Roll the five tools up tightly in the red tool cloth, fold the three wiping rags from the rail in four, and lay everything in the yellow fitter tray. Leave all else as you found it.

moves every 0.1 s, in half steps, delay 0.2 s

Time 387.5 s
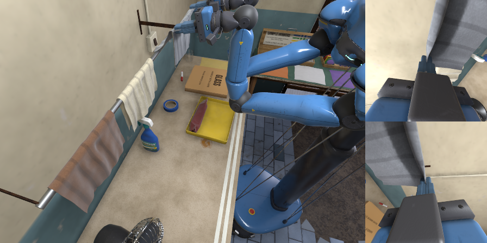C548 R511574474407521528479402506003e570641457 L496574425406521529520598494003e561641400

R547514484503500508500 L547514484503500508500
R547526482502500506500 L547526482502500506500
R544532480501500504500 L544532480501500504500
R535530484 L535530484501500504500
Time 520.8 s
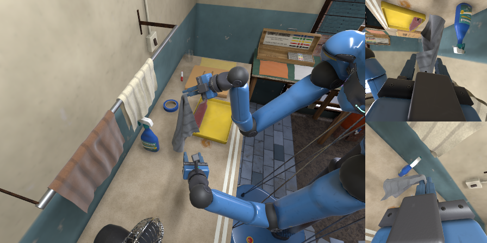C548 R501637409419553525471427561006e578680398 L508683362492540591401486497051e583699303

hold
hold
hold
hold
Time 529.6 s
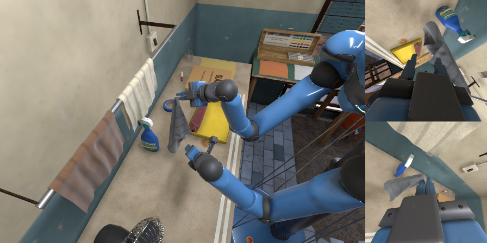C548 R494637404432553550493427567006e574674386 L509681366478567571430439536048e578696309

R492500494500512500500 L501496504484508522497
R494498494500512500500 L501496504484508522500
R494498494500512500500 L502498506484508522500
R492498494500512500500 L501498504484508522500
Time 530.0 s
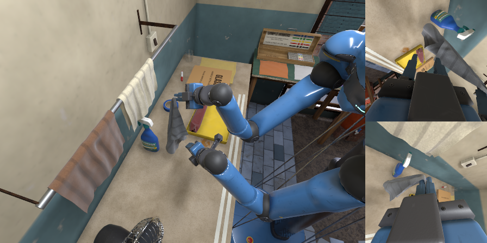C548 R492637403437553557499427568006e572671383 L508680367470571564444433548045e579696311

R492500494500512500500 L501496504484510522500
R492500494500512500500 L499496504484510520500
R500500500500500500500 L500500500500500500500
L501500497
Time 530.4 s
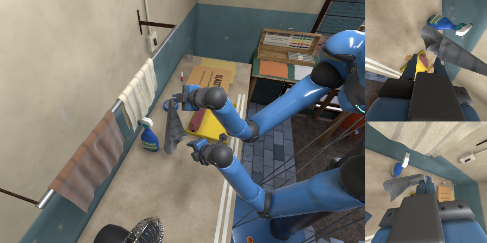C548 R490637402443553563506427568006e571668381 L509680368462572558460431560045e580697313

hold
hold
R502498499
hold
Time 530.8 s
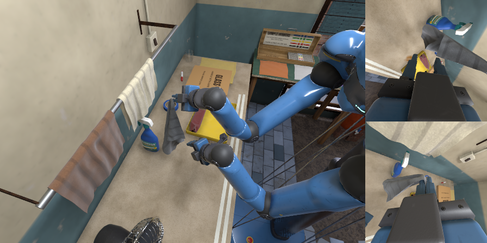C548 R491637402442553562505427568006e571669381 L509680367463572558458431558045e580697313

hold
hold
hold
hold
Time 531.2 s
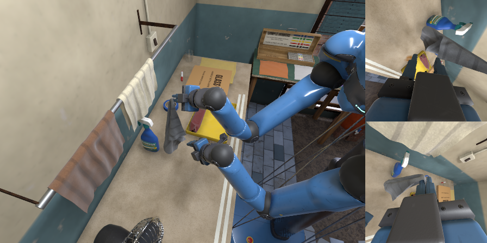C548 R491637402442553562505427568006e571669381 L509680367463572558458431558045e580697313

hold
hold
hold
hold
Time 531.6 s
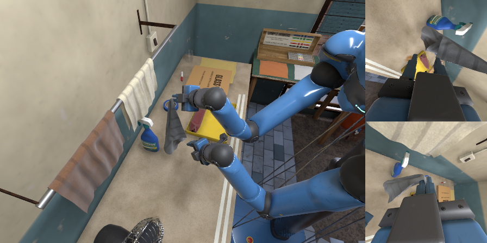C548 R491637402442553562505427568006e571669381 L509680367463572558458431558045e580697313

hold
hold
hold
hold
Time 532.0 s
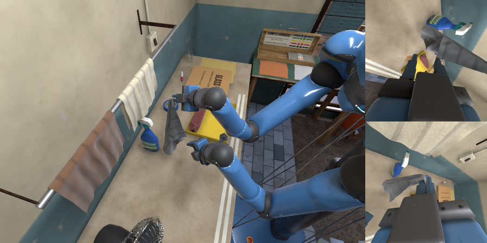C548 R491637402442553562505427568006e571669381 L509680367463572558458431558045e580697313

hold
hold
hold
hold
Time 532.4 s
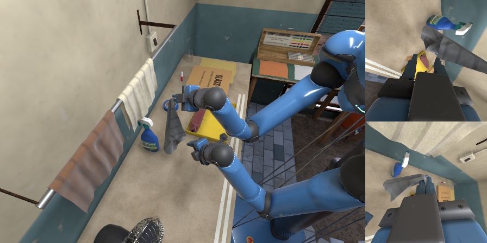C548 R491637402442553562505427568006e571669381 L509680367463572558458431558045e580697313

hold
hold
hold
hold
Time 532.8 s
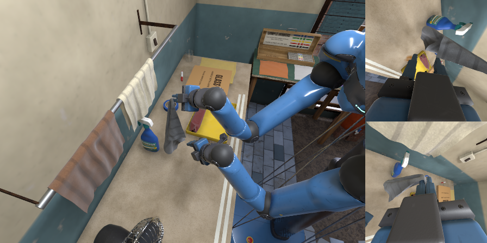C548 R491637402442553562505427568006e571669381 L509680367463572558458431558045e580697313

hold
hold
hold
hold
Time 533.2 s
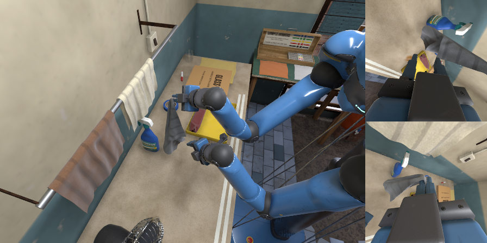C548 R491637402442553562505427568006e571669381 L509680367463572558458431558045e580697313

hold
hold
hold
hold
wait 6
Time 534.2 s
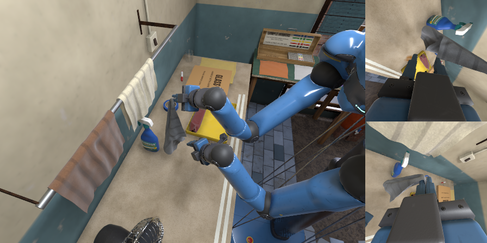C548 R491637402442553562505427568006e571669381 L509680367463572558458431558045e580697313

hold
hold
hold
L500500500501502502496
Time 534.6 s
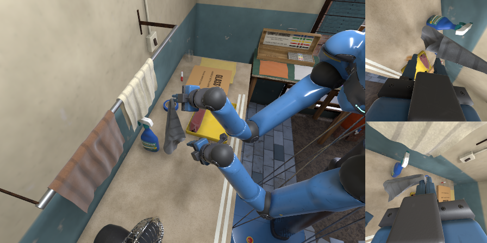C548 R491637402442553562505427568006e571669381 L509680367463572558458431558045e580697313

L500500500500504506500
L500502500500506511500
L500504500501508515500
L500506500502510518500
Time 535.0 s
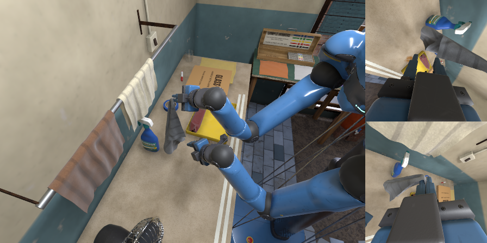C548 R491637402442553562505427568006e571669381 L509680367461570560463429560041e582697312

L500506500502512523500
L500508500501514527500
R499498498 L500508500502514529500
R497498497 L498508501502516531500
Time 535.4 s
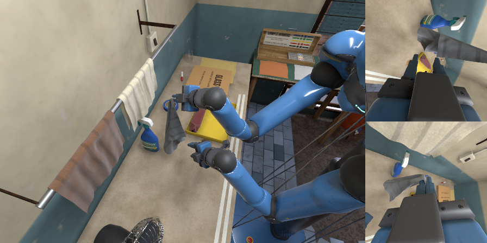C548 R491637402442553562505427568006e571669381 L508682367456563564481424562041e589700309

R496498495500502500500 L497508499501516534500
R498498494 L497510499501516534500
R497500492500502500500 L498508501501516534500
R495500491 L498508501499514532500
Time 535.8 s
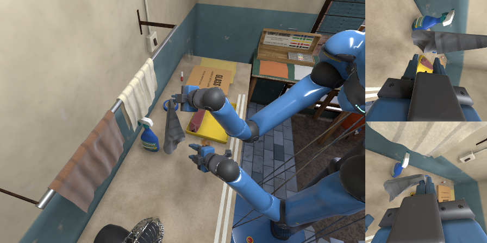C548 R490637401443553562505427568006e570668381 L508684367450550571508422562041e598702305

R495498491501502502500 L498508501499514532500
R495498493 L498506501500512530500
R495498493500502500500 L498504501499510528500
R495498491500504500500 L498502501497508527500
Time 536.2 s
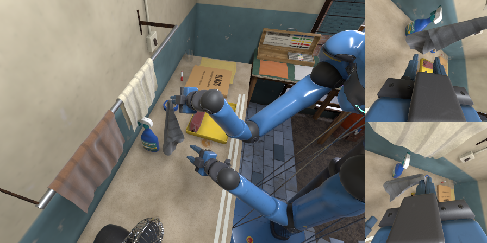C548 R489637399443553563507426567006e570667380 L507686368447538576533427560041e605703302

R495498491 L496502501496506525500
R495498493 L498502501495504523500
R495498493500502500500 L498498501493502522500
R495498493 L498496505489500523500
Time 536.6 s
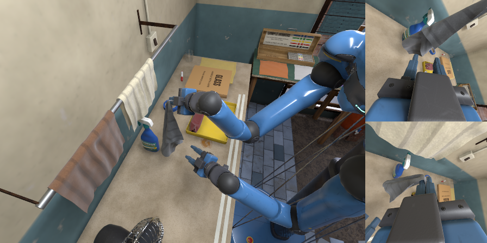C548 R487636397445553564508426567006e569665378 L507686368444530577549437560041e608703301

R496498495 L498496507488498525500
L498498507486496526500
R499498498 L498496507482494527500
L499494509483494529500
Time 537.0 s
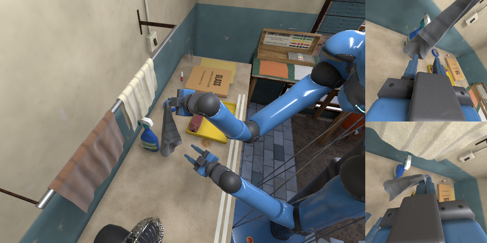C548 R487636396445553565508426567006e569664378 L506686369438526574559453566041e611703300

L497496510481494530500
L497498510480494528500
L498496511480494528500
L498496511480494528500
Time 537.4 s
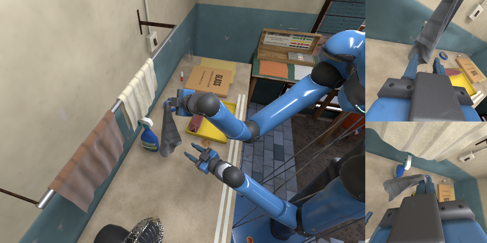C548 R486636396445553565508426567006e569664377 L505685371429522567564478574041e613703299

L498494511480494528500
L500494511482494527500
L499496509483494525500
L498496507484494522500
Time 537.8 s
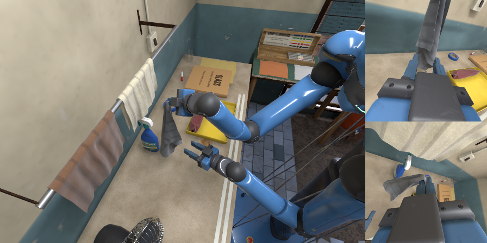C548 R486636396445553565508426567006e569664377 L505684374422515561562503578041e614703298

L498496507486496520500
L500498506487496517500
L500498506490496514500
L499498504493498511500
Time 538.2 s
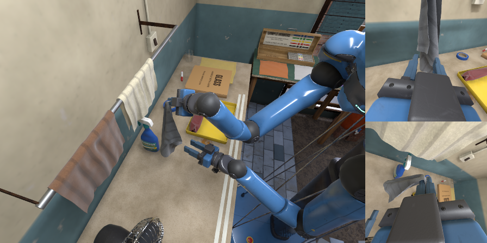C548 R486636396445553565508426567006e569664377 L504683375418509557557522579041e614703298

L501498502496500506500
L500498500499500503500
hold
hold
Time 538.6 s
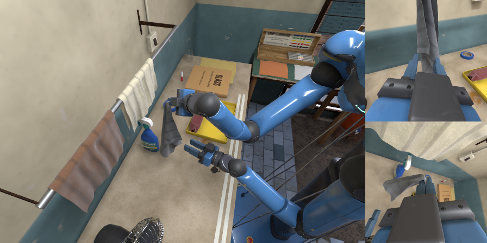C548 R486636396445553565509426567006e569664377 L504683376417507556555528579041e614703298

hold
hold
hold
hold
hold
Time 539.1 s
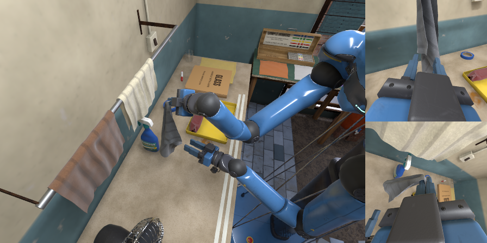C548 R486636396445553565508426567006e569664377 L504683376417507556555527579041e614703298

hold
hold
hold
hold
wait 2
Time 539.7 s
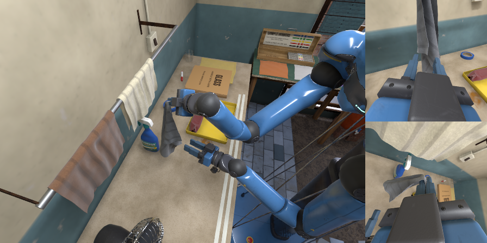C548 R486636396445553565508426567006e569664377 L504683376417507556555527579041e614703298

hold
hold
hold
hold
hold
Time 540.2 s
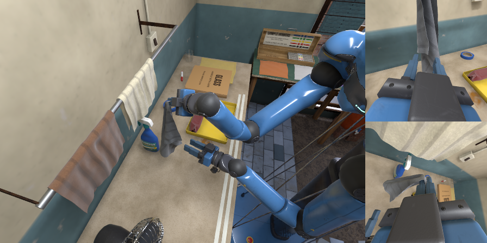C548 R486636396445553565508426567006e569664377 L504683376417507556555527579041e614703298

hold
hold
hold
hold
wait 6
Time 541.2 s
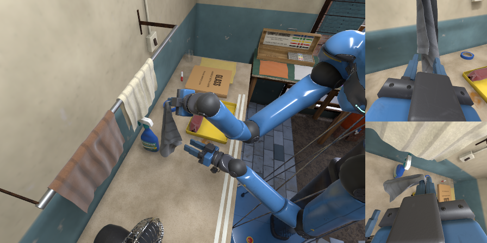C548 R486636396445553565508426567006e569664377 L504683376417507556555527579041e614703298

hold
hold
hold
hold
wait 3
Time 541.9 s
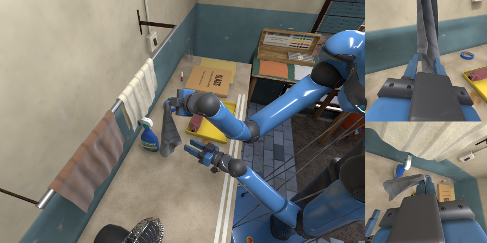C548 R486636396445553565509426567006e569664377 L504683376417507556555527579041e614703298

hold
hold
hold
hold
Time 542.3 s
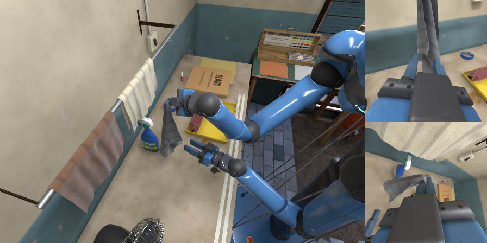C548 R486636396445553565509426567006e569664377 L504683376417507556555527579041e614703298

hold
hold
hold
hold
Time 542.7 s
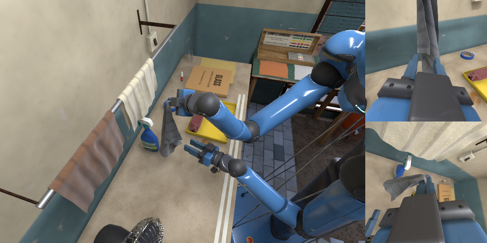C548 R486636396445553565508426567006e569664377 L504683376417507556555527579041e614703298

hold
hold
hold
hold
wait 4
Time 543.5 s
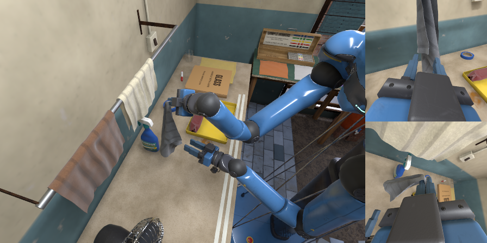C548 R486636396445553565508426567006e569664377 L504683376417507556555527579041e614703298

hold
hold
hold
hold
hold
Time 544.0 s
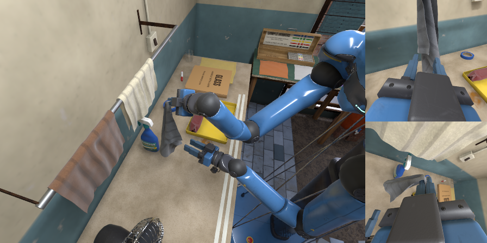C548 R486636396445553565508426567006e569664377 L504683376417507556555527579041e614703298

hold
hold
hold
hold
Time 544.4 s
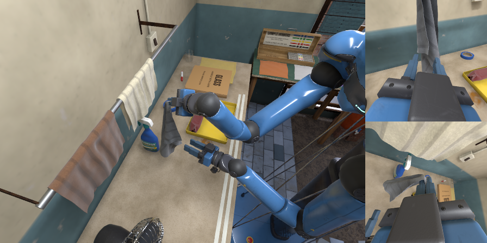C548 R486636396445553565508426567006e569664377 L504683376417507556555527579041e614703298

hold
hold
hold
hold
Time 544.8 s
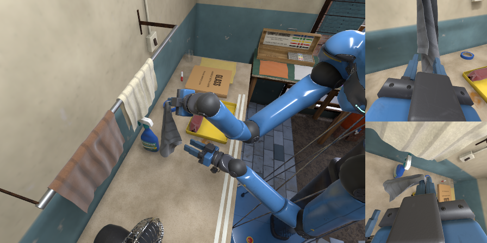C548 R486636396445553565508426567006e569664377 L504683376417507556555527579041e614703298

L493500505
L485500512500500500497
L474500517
L467502522
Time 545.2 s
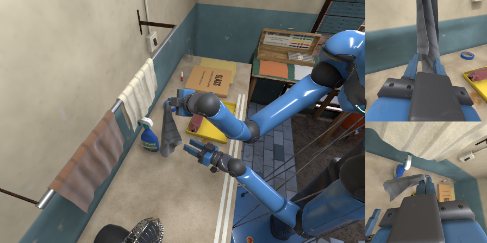C548 R487636396445553565509426567006e569664377 L502683377417507556555527579041e612703299

L465502523
L465500523500500500496
L472500516
L482500510
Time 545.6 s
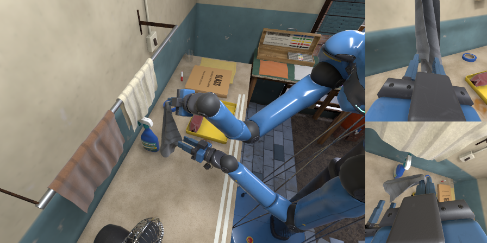C548 R486636396445553565508426567006e569664377 L495683382417507556555527579034e605703304

L493500505
hold
hold
L500498500500500500483
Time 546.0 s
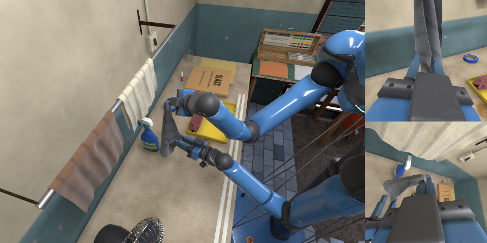C548 R486636396445553565508426567006e569664377 L492684383417507556555527579034e603702306

hold
L500500500
hold
hold
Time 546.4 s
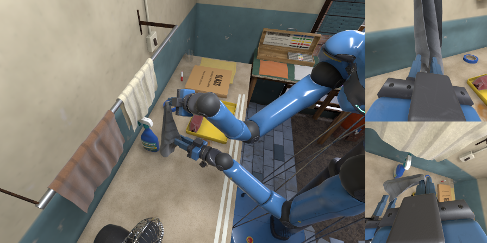C548 R486636396445553565508426567006e569664377 L492683383417507556555527579017e603702306

hold
L502500499500500500483
hold
L501498502
hold
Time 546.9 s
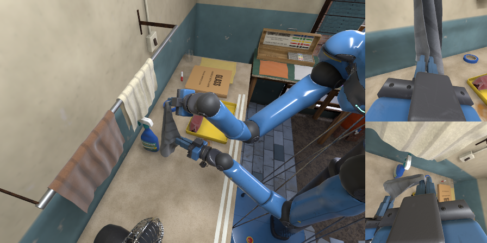C548 R486636396445553565508426567006e569664377 L492684383417507556555527579002e603702306

hold
hold
hold
hold
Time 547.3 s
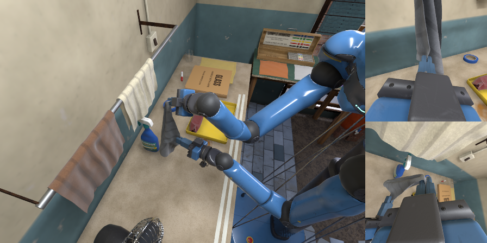C548 R486636396445553565508426567006e569664377 L492683384417507556555527579002e603702306

hold
hold
hold
hold
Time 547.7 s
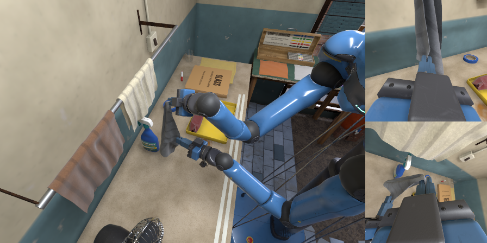C548 R486636396445553565509426567006e569664377 L492683383417507556555527579002e603702306

hold
hold
hold
hold
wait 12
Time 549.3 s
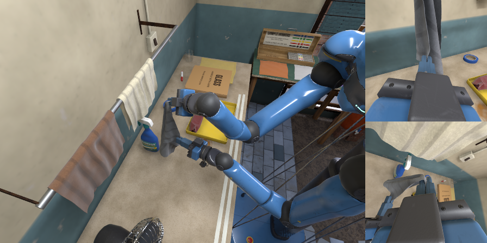C548 R486636396445553565509426567006e569664377 L492683383417507556555527579002e603702306

hold
hold
hold
hold
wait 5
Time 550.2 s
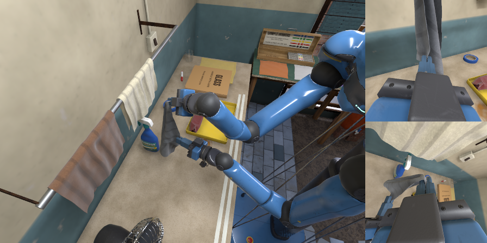C548 R486636396445553565508426567006e569664377 L492683384417507556555527579002e603702306

hold
hold
hold
hold
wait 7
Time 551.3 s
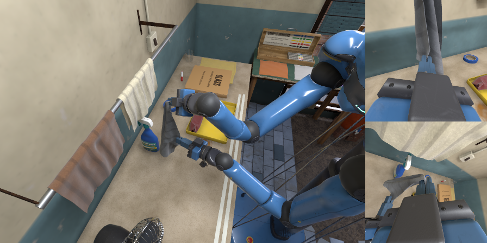C548 R486636396445553565508426567006e569664377 L492683384417507556555527579002e603702306

hold
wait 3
R501500502 L502498499497500499500
R501502502500498500500 L501494496494498500500
R501504504500492500500 L501490491490498501500
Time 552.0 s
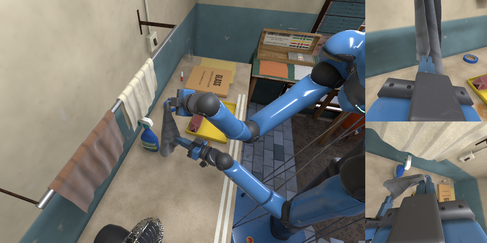C548 R486636396445553565509426567006e569664378 L492683383417507556555528579002e603702306

R499506504498488501500 L502488487487498500500
R498508507497486499500 L500486483483496500500
R499510509499484498500 L500482481479494501500
R499512509499482498500 L500480477475494502500
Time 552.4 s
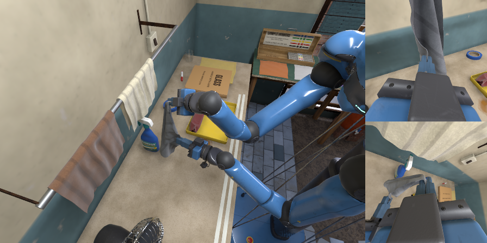C548 R486637397441554560503427568006e570667380 L492681381416513553554536577002e602702306

R499514509497480499500 L500478475475496500500
R499512509497478499500 L500476475472494499500
R499514509499476498500 L501476472470494500500
R499514509499476496500 L501478472472494499500
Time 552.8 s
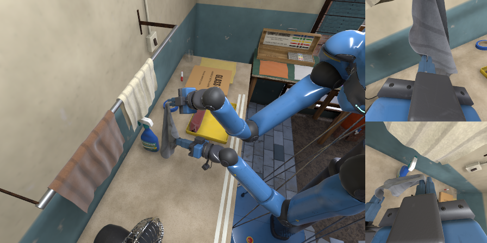C548 R486640399433555549491428569006e572671384 L492676375414522546550551570002e600702308

R499516509499476496500 L501478472472494499500
R498516507497474499500 L501482472472494499500
R498516507497476499500 L501484472476496498500
R498514505499478498500 L502484474478496497500
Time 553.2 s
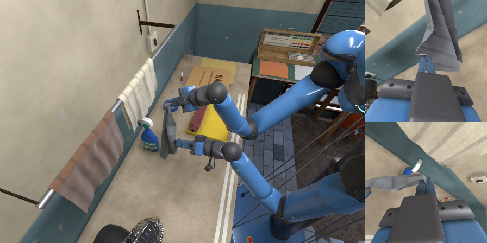C548 R485644401426557535477429566006e575675390 L493672369412532537548564560002e596701310

R499516503499476496500 L500488477480496496500
R498516501499476496500 L500490477482496496500
R497516499501476497500 L502492476481496494500
R497518499505474496500 L502492476482496491500
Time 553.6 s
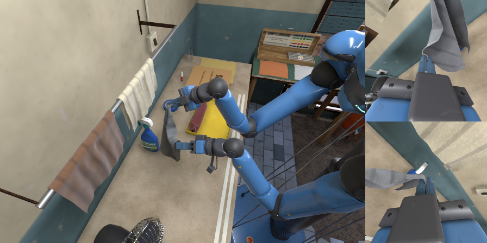C548 R485648402422559521464430562006e576678396 L493669363412539529548572550002e593700313

R497518499507472495500 L502492476482494491500
R497522497508470497500 L503494473480494490500
R499524496509468497500 L505494473481494488500
R498522494511466496500 L505494473481494488500
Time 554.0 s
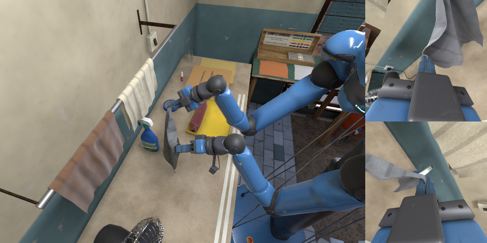C548 R484652401421560507450429549006e579680400 L493668358415548519552575541002e588699316

R496522495513466495500 L503494473481494488500
R496524495513468495500 L503494473483494487500
R498524494511468496500 L503494473483494487500
R498522494511470496500 L504494475483494489500
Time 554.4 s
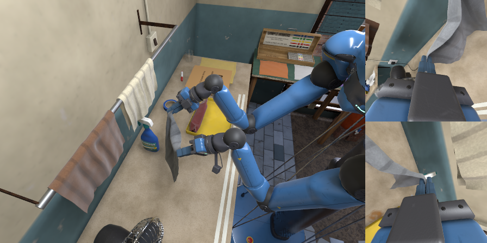C548 R483657400423563493438427527006e580682404 L494666352419558508557575533002e582696320

R498520494511472496500 L503496478483494489500
R498518494511474496500 L504496480485496488500
R499516496512476498500 L504496480488496489500
R499514496510480499500 L502498482489496493500
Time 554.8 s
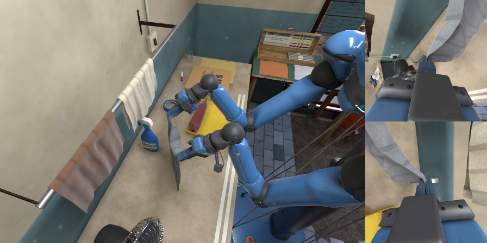C548 R483662399427566482432427506006e580682407 L495666347424566497563573527002e577693323

R499510496508484497500 L502498487492496494500
R499506498504488499500 L501498491494498496500
R499504498502494499500 L502498495497498497500
R502502499502498499500
